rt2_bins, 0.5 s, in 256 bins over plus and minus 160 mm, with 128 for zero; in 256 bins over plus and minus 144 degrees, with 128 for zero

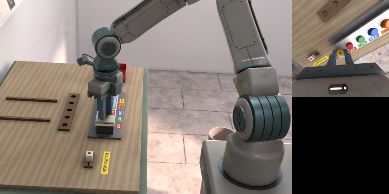R 452 -203 960, 0 0 -100, -51 -86 0, 25. Base. Camera 378 915 1661, -3 -87 -50, -100 1 5

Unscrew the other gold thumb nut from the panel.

0 127 128 128 128 128 90 163 128 128 128
